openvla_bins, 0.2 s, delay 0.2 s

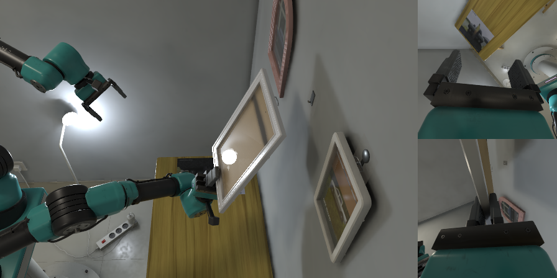R 30 101 972, 38 -57 -73, 92 21 32, 13. L -315 -107 1096, 57 64 51, -71 70 -10, 94. Camera 1241, 0 -68 -73

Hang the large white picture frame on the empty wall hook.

131 127 128 128 128 128 0 128 128 128 128 128 128 255
